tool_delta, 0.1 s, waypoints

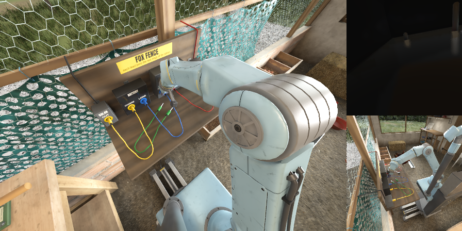R -52 438 421, -25 91 34, 80 -1 61, 12. Camera 506, 0 84 54, 100 0 0

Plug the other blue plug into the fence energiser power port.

R498500499500500500512
